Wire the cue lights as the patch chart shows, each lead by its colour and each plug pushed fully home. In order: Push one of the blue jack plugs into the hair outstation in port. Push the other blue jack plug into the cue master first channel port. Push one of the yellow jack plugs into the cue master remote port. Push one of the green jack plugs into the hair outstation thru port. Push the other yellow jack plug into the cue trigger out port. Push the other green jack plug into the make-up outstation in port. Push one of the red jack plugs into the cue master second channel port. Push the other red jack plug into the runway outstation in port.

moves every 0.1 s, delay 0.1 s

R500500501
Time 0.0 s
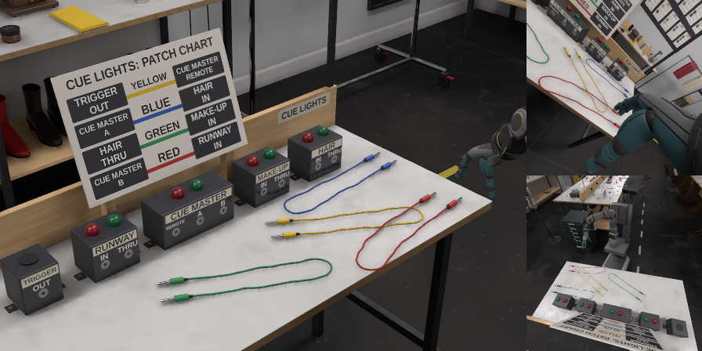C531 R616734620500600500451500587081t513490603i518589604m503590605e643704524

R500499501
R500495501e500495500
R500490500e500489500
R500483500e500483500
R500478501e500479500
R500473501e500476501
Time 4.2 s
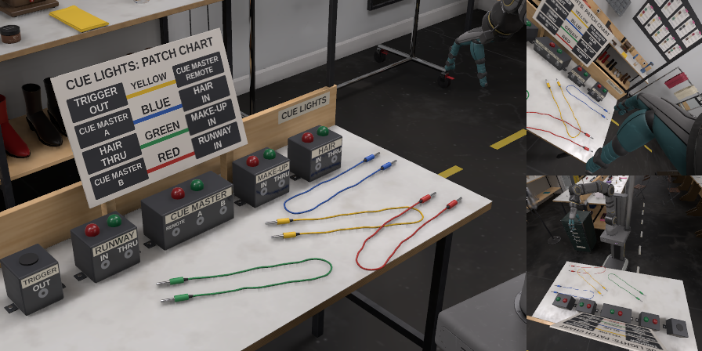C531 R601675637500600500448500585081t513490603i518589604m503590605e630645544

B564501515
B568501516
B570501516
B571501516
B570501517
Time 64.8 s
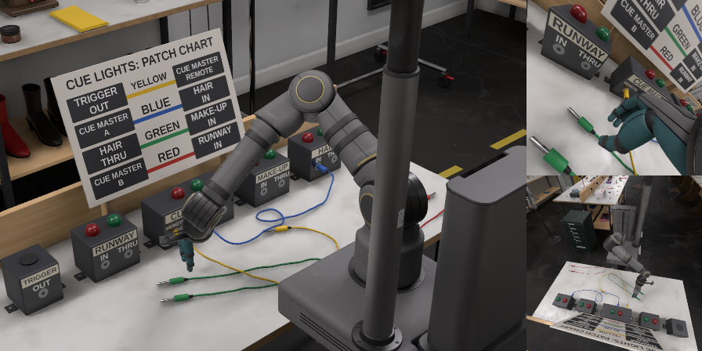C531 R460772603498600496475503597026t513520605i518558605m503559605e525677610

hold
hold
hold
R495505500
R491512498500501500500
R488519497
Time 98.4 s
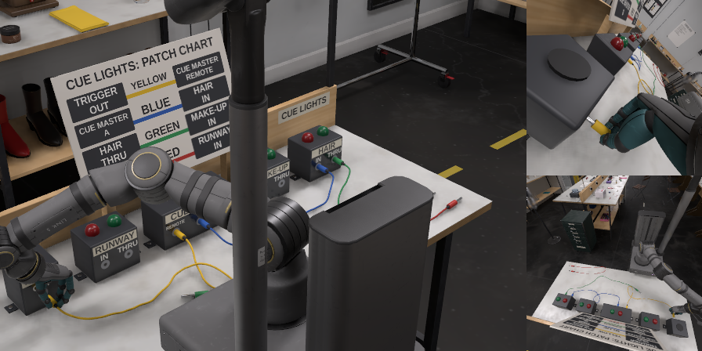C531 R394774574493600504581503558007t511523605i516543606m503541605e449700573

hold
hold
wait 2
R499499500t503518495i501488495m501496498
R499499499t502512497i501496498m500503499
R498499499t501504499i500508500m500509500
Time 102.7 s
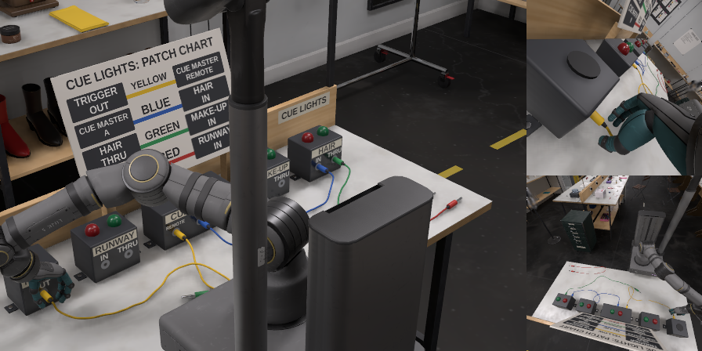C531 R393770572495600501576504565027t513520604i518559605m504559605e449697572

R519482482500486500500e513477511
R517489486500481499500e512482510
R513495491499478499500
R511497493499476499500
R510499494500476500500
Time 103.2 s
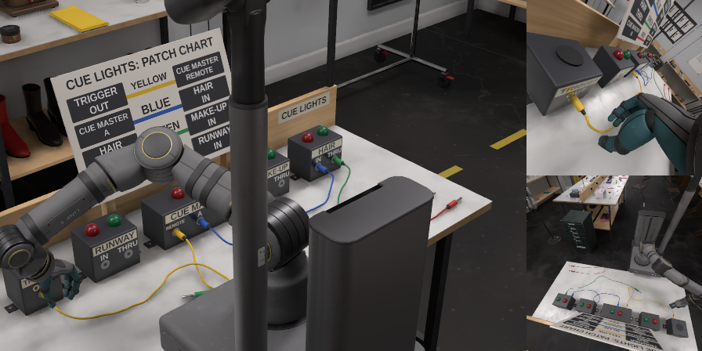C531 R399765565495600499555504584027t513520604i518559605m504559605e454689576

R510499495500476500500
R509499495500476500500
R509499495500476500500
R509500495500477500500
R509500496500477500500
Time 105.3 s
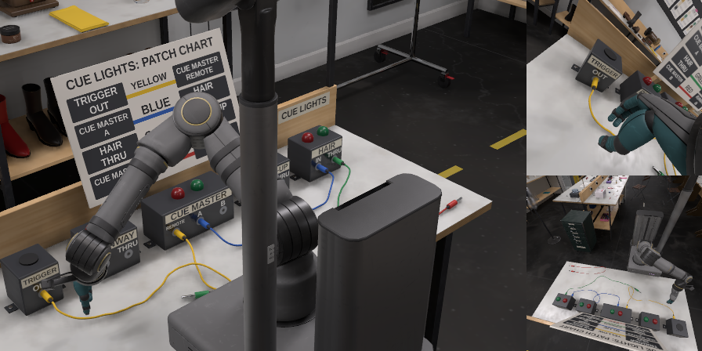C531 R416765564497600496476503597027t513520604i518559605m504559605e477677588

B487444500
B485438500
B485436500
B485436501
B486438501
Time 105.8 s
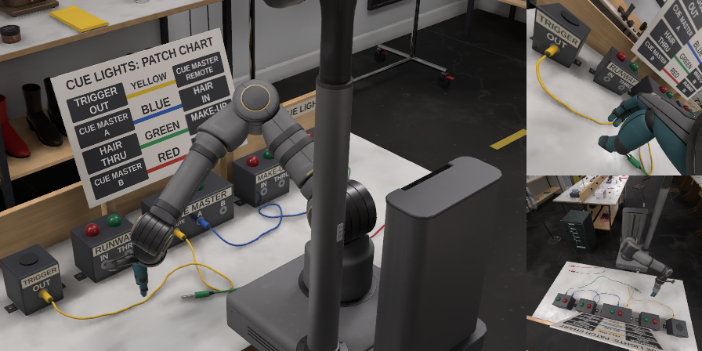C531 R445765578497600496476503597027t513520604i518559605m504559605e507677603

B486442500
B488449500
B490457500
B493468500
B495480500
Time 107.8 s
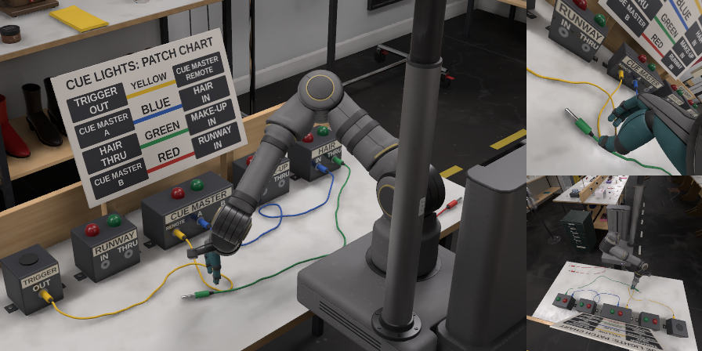C531 R474772592497600496476503597027t513520604i518559605m504559605e529680616

R494505497
R487510494500501500500
R482517492500502500500
R483520493
R489521495
R495518498
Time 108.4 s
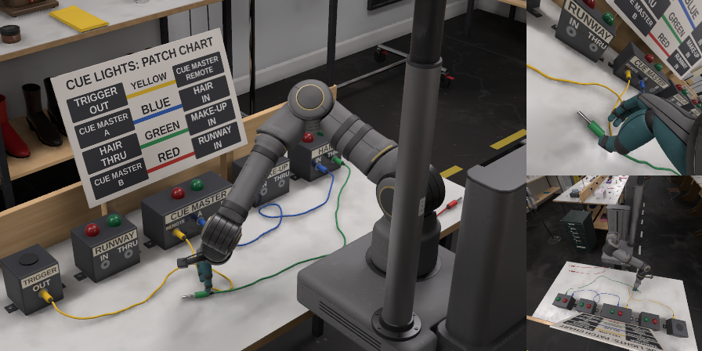C531 R468778590498600496478503597027t513520604i518559605m504559605e523686613

R503512501
R508506503
R509503502
Re502503504
R502502501m499500501
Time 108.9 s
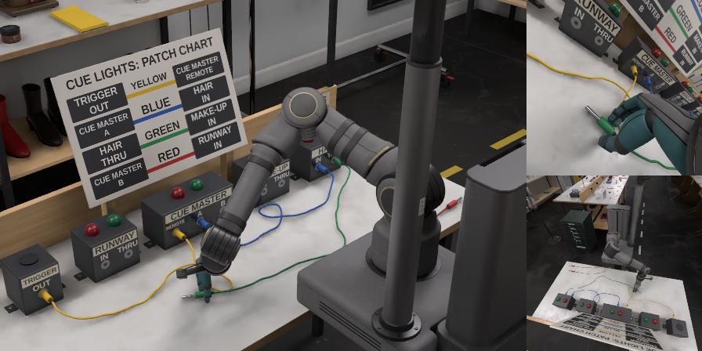C531 R470782590497600496477503597026t513520604i518559605m504558605e522688613

hold
Rm499501501
Rt500503500i500498500m500499501
Rt500505500i500496500m500496500
hold
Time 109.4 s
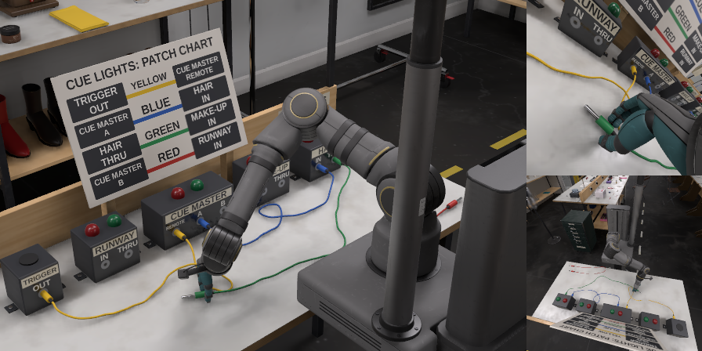C531 R470782590497600497477503597022t513522604i518557605m504557605e522688614

Rt500504500i500496500m500496500
Rt500504500i500496500m500496500
Rt500504500i500495500m500496500
Rt500504500i500494500m500496500
Rt500504500i500494499m500496500
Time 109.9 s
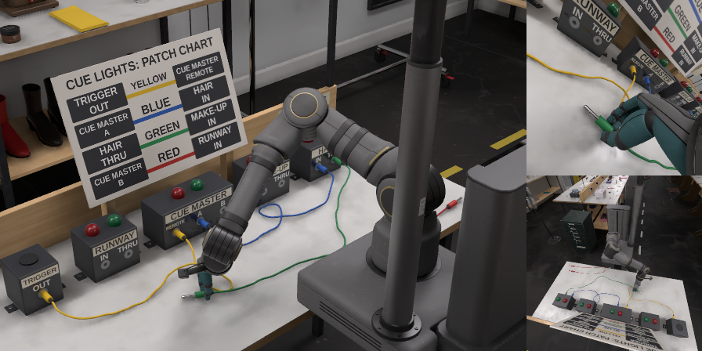C531 R470782590497600497478502597012t513528604i518555606m503550605e522688614

Rt500499500i500493499m500496500
Ri500493499m500501500
Rt500505499i500497499m500500499
Rt501513496i499495498m500499499
Rt502518494i499492497m500495499
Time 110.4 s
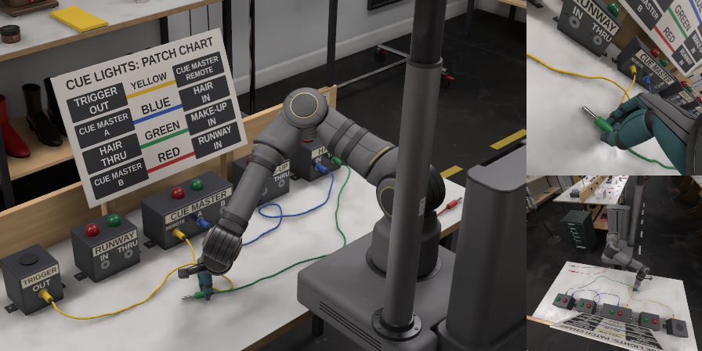C531 R470782590497600497478503597009t513529604i518551605m503549605e522688614

Rt502517494i499490496m500495498
Rt502515495
hold
hold
R501492500
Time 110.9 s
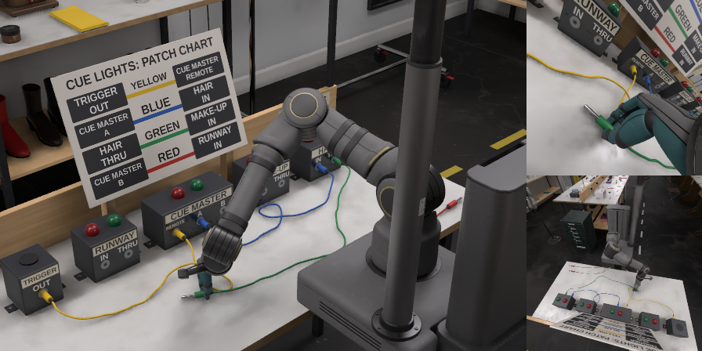C531 R470782590497600496477503597007t513530604i518551605m503548605e522688614

R502482500499501500500
R503467503500502500500
R507459508500504500500
R516461521500510500500
R526471532500516499500e531478515
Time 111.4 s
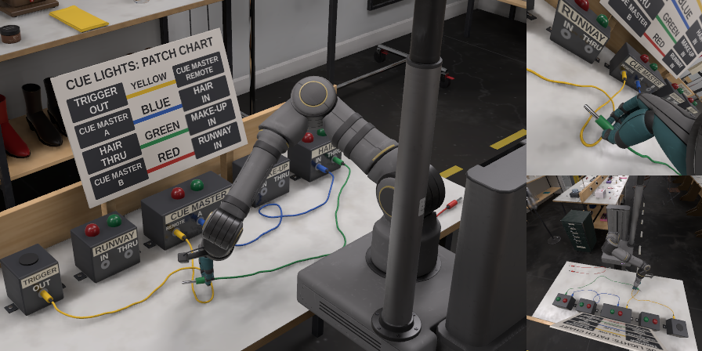C531 R472770592497600496482503598007t513530604i518551605m503548605e528680615

R534484542500520499500
R537494546500522499500
R539499548500523500500
R539501548500524500500
R539502548500524499500e531494513
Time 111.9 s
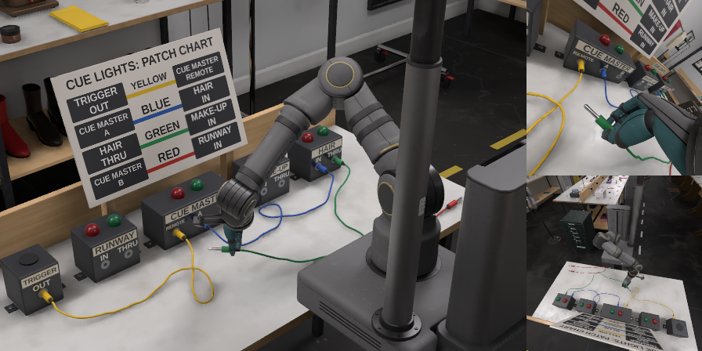C531 R488766612496600497515504599007t513530604i518551605m503548605e543673621

R539502547500524499500e530496512
R539502547500523499500e530497511
R539502547500523499500
R539502547500523499500t501515495m501495498
R539502548500524500500
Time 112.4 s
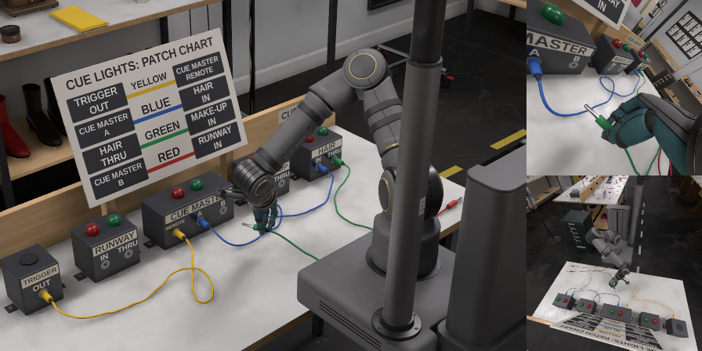C531 R505767632496600498548504588007t513530604i518551605m503548605e556671626

R538501548500524500500
R537502548500523500500e524503506
R531505548500521499500e518509509
R524510546500518499500e511514511
R512512537501513500500e502516510
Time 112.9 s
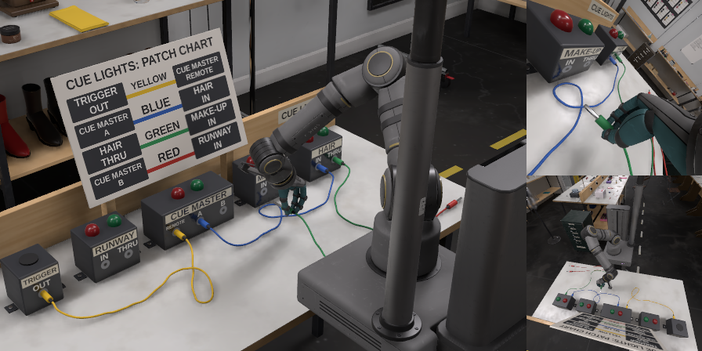C531 R519769652496600499574504567007t513530604i518551605m504549605e565673629

R502512526501507500500
R496509515
R495506508
R497503504500500500500
R498501503
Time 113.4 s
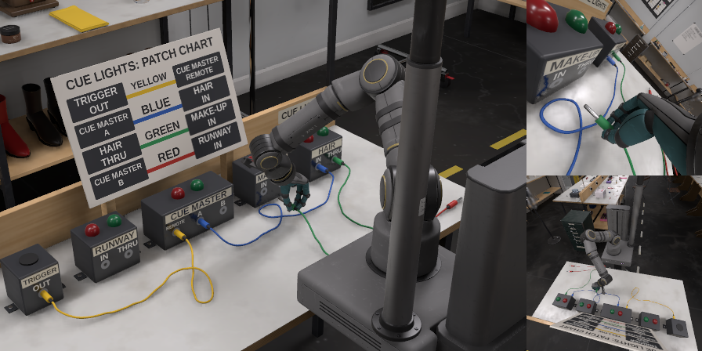C531 R519773660496600500578503562007t513530604i518551605m504549605e564678631

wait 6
R500500499
hold
hold
Rt500515494i500491497m500494497
hold
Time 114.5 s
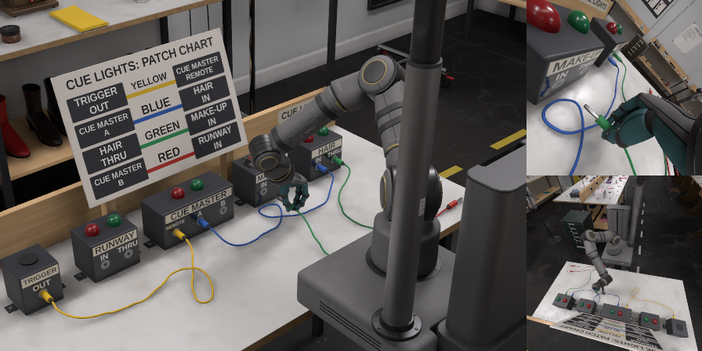C531 R519773660496600500578504562007t513530604i518551605m504549605e563678631

hold
R495501507500499500500t502515494i499489496m500495498
R489502513
R485502519500498500500
R484502520
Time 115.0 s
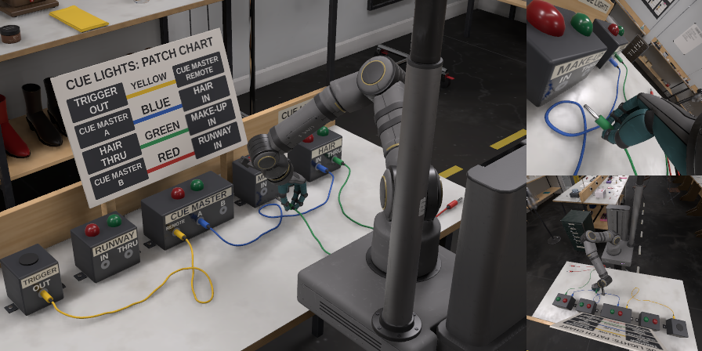C531 R516774663496600500578504563007t513530604i518551605m503548605e561680632

R485500518
R487500516
R489500513500500500500
R490500512
R491500511
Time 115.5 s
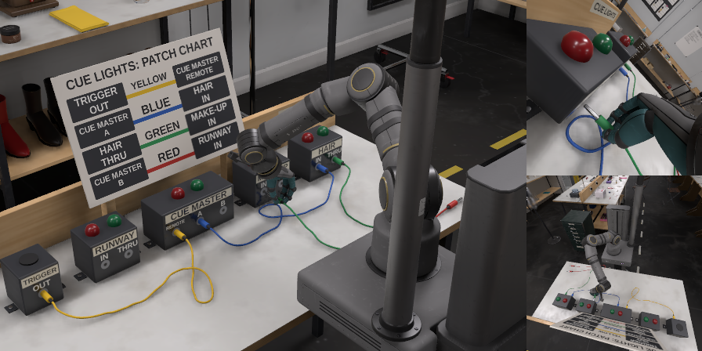C531 R510774670496600499577504563007t513530604i518551605m503548605e557684633

R492499510
R495500507
R496499504
hold
hold
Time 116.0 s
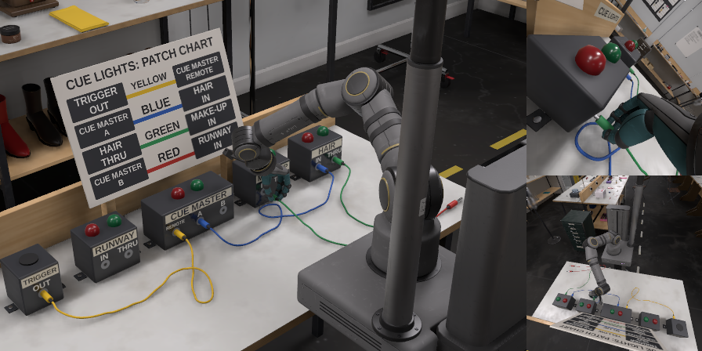C531 R508774673496600499577503563007t513530604i518551605m503549605e555686634

hold
R500499500t501508497i500494498m500497499
R502498498t499500500i500499500m500499500
R508499491501499501500t500499500i500501500m500501500
R514501485t500502500i499499500m501500500
R511502485501499501500t501509497i499495498m500498499
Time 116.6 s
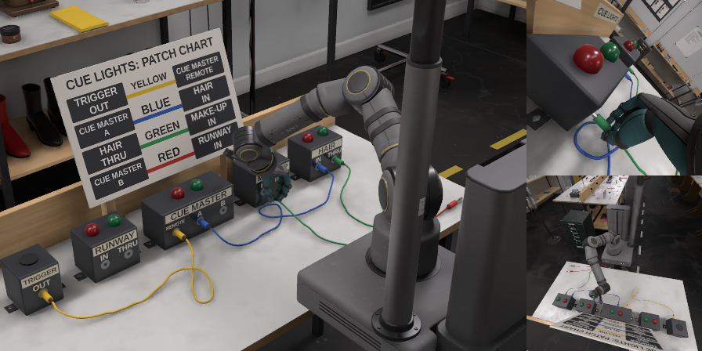C531 R510774670495600500577504564009t513529604i518552605m503549605e557684633

R504502492t501514495i499491497m500496498
Rt501514495i500491497m500495498
R498501499t501509497i500495498m500497499
Rt500504499i500498500m500499500
R499500500t500502499
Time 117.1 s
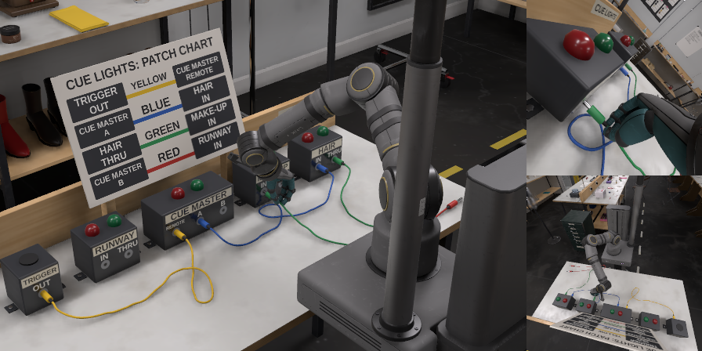C531 R511774668495600501577503564001t514534603i517549604m503547604e558683633

R497500503
R495500506t500505499i500496499m500498500
R493500508t500506498i500495498m500497499
R492500510t501508498i500494498
R490500511t503510496i500492497m501496498e496509503
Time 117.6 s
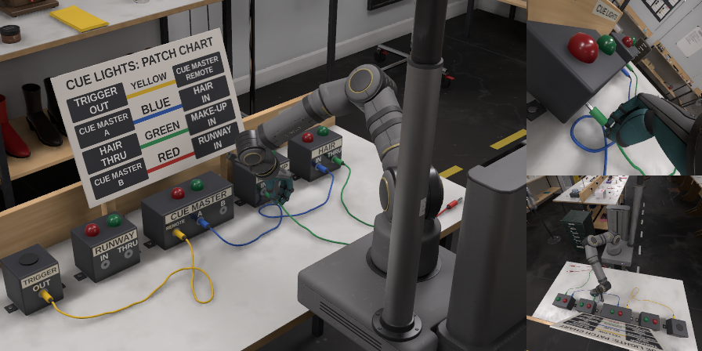C531 R510775670495600500577504564002t510534603i518549605m503547605e556684633

R489500512t504511496i500491497m501495498
R487500514t505512496
R487500515
R490501511t504512495i499490496
R493499507m500494497
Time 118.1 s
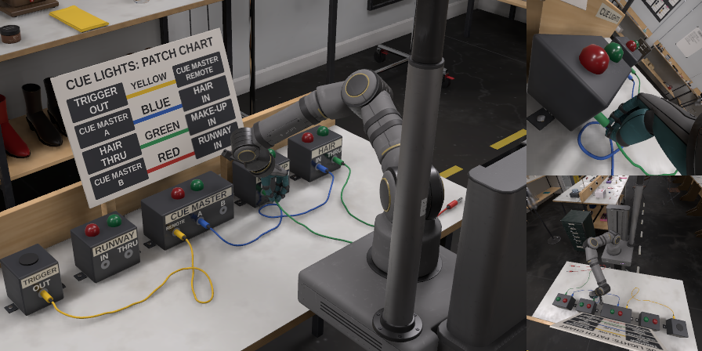C531 R507775673496600500577503564001t509535603i517550605m503548605e555687634

hold
hold
hold
R498500502t505509497i501491497m501496498
R501500498t504500500i501498499m501502500
R501500497t504489501i501506500m501508500
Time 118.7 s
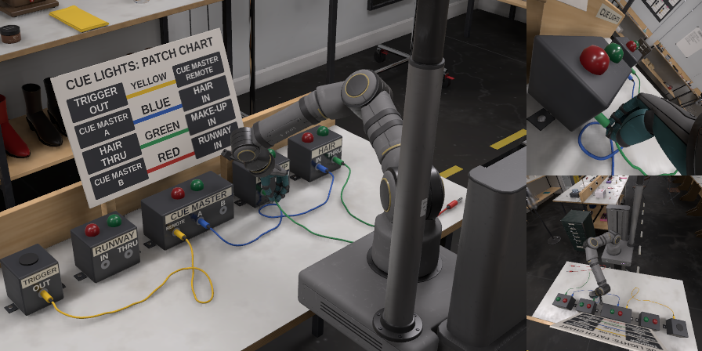C531 R507775672495600500577503564002t509535603i517550605m503549605e555687634

R501500498t503485502i501508500m500510500
Rt501486501i501509500m500509500
Rt500493500m500504500
Rt500497500i500502500
R501498500i500499500
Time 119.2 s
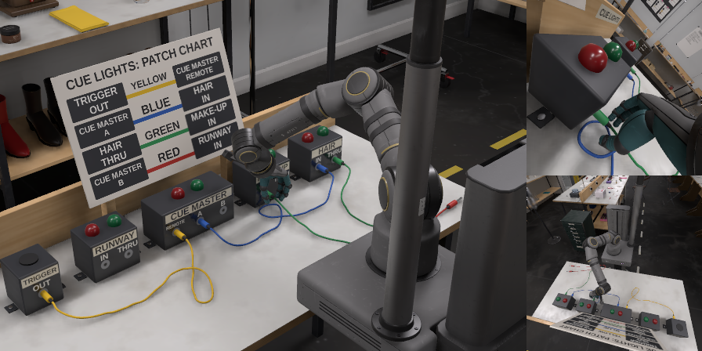C531 R508775672495600501576504564026t512520604i518560605m504559605e556686634

R503491497
R507483493
R518476486500502500500
R531475481500505500500
R543482485500512500500
